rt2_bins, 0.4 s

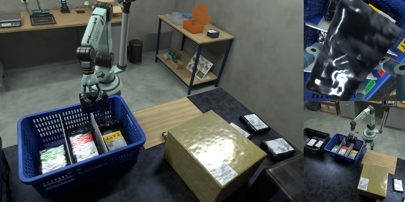R 326 -321 356, 25 -12 -96, 89 -37 27, 69, tips 0 -63 146, 20 26 144, -18 26 143. Base. Camera 1164 -757 1104, -52 58 -63, 70 71 8

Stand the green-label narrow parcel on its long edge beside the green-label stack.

0 101 58 125 136 147 135 157 128 128 128 128 128 128 128 128 128 128 128 128
